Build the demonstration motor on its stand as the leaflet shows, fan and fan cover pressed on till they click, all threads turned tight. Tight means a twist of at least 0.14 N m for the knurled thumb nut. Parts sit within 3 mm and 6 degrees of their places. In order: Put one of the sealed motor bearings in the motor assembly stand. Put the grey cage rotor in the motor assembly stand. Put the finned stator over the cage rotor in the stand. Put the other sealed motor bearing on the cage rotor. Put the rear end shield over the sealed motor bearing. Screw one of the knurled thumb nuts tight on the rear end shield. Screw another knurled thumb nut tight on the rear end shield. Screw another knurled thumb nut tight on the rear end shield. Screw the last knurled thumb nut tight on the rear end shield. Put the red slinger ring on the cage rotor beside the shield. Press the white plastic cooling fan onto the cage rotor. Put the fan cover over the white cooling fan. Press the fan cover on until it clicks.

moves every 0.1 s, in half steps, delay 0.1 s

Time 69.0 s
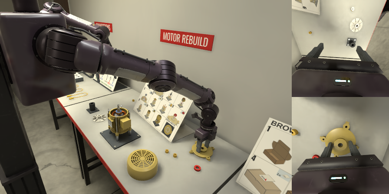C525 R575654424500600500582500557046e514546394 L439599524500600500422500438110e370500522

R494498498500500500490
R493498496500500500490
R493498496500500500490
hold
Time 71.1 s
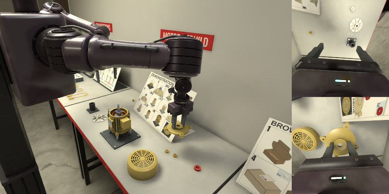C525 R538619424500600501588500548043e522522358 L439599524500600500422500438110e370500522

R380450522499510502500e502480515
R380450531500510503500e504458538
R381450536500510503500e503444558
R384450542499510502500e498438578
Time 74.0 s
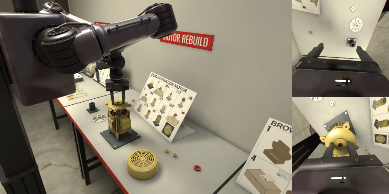C525 R466607453499600500596501526043e512505405 L438600525500600500422500438110e370500522

R498530496
R498530496
R500524497e498512509
R498518496e495506509
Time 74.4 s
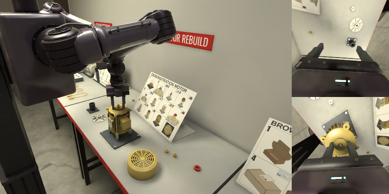C525 R466614454500600500596500526043e512509407 L438599524500600500422500438110e370500522

R498508496
hold
hold
hold
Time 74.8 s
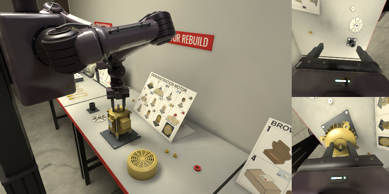C525 R467616453500600500596500527043e511510408 L438600524500600500422500438110e370500522

R498502496499500502513
hold
hold
hold
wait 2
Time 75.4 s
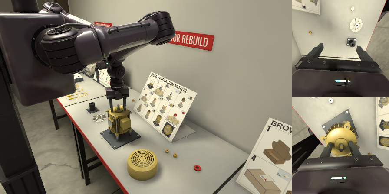C525 R466616453499600500596501527056e511510408 L438599524500600500422500438110e370500522

hold
hold
R501474498 L504516480500492500500
R503444497 L509536463500482500460
R512424489 L515558444500474500460
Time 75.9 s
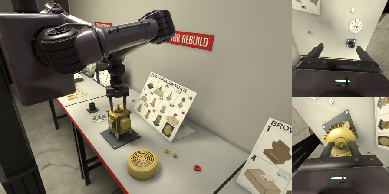C525 R466612454499600500596501527056e511509407 L439602522500600499424500434110e371501522

R528418480 L519572429500468500460
R561426463e522456421 L520582419500464500500
R593442446500500500500e525466395 L523584416501462498500
R608460437e523482385 L523586419501462498460
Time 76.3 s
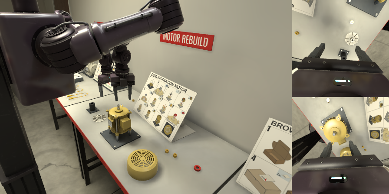C525 R476596448499600500596501527056e515499395 L443619507500600500443499418094e380510523

R610474434e516496387 L522588423500462500460
R612480436e509506396 L518588431500466500465
R612486436500500497500e502512406 L513586442500474500500
R611492437e497516418 L506572466498484499500
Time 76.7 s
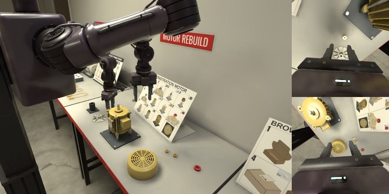C525 R502590434499600500596501527056e518498368 L448639491499600500468500405038e394524521

R611500437e495520429 L502552483500492497500
R608514440e495520445 L498526493
R598528445
R567540463 L499500502500500500500
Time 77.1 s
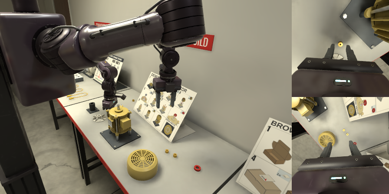C525 R526592420499600501596501527056e517502351 L449649487500600500473500404038e399533518

R533544481
R511528494
hold
hold
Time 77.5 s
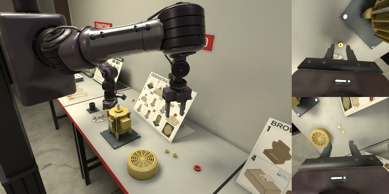C525 R534600416499600500596501527056e518506348 L449649487500600500473500404038e399533518

hold
hold
L497498500
R496498502 L497498500
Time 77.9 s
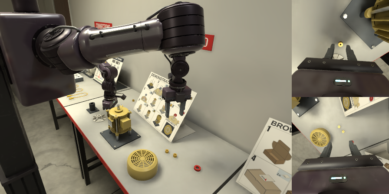C525 R533600416500600500596500527056e518506348 L449649487500600500473500404038e399533518

hold
hold
hold
hold
L497518497
